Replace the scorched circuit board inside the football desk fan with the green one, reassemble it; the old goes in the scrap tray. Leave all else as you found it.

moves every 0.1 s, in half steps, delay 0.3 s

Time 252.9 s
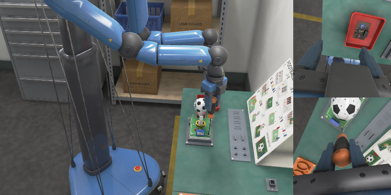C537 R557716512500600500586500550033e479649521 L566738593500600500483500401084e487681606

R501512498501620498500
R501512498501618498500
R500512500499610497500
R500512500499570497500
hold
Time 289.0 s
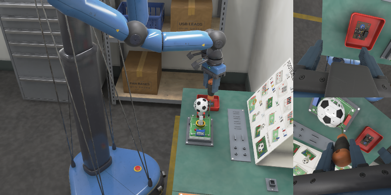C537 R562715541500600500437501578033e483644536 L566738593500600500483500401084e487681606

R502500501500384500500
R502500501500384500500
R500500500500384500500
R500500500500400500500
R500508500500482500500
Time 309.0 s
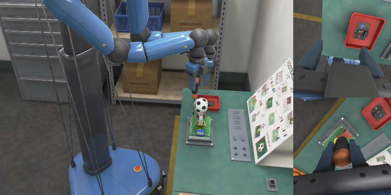C537 R545714545500600500569500573033e465662536 L566738593500600500483500401084e487681606

R498500499500384500500
R498500499500384500500
R499498497500382500500
R501498498500382500500
R501500498500384500500
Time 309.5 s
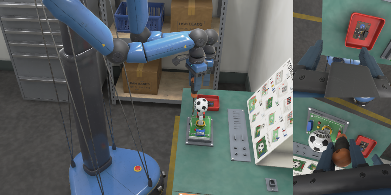C537 R544714545500600500454500589033e465662536 L566738593500600500483500401084e487681606

R500500500500384500500
R500498500501382498500
R501498498501384498500
R501500498500384500500
R502500501500400500500
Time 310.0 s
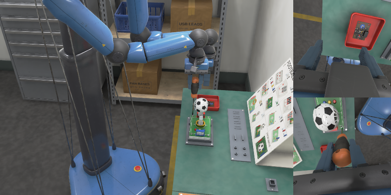C537 R544714544500600500400500497033e465662536 L566738593500600500483500401084e487681606

R500508500500482500500
R498516499500570500500
R497512501500610500500
R497510501500618500500
R497510501500618500500
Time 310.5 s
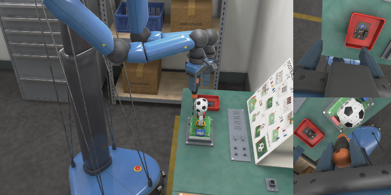C537 R545715544500600500432500427033e465662536 L566738593500600500483500401084e487681606

R499510502500618500500
R499510502502618501500
R499510502502618501500
R498510503500618500500
R498510503500618500500
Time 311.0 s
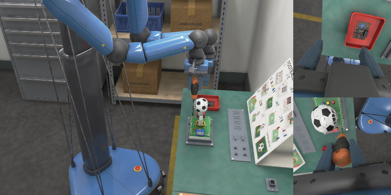C537 R544715544500600500401500515033e465662536 L566738593500600500483500401084e487681606

R499510502501618498500
R501510503503618499500
R502510501503618499500
R502510501501618498500
R502510501501618498500
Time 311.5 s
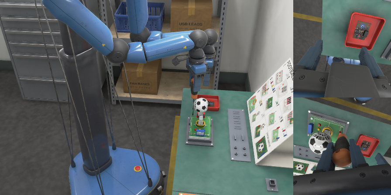C537 R544715545500600499482501598033e465662536 L566738593500600500483500401084e487681606

R502510501501618498500
R502510501501618498500
R503512499501618498500
R503512499501618498500
R503512499501618498500
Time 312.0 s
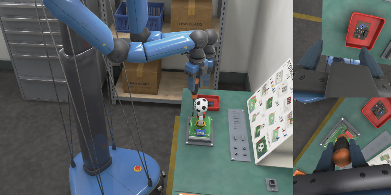C537 R544715545499600500581500559033e466662536 L566738593500600500483500401084e487681606

R501512498498618499500
R501512498498608499500
R501512498499568497500
hold
R501512498501504498500
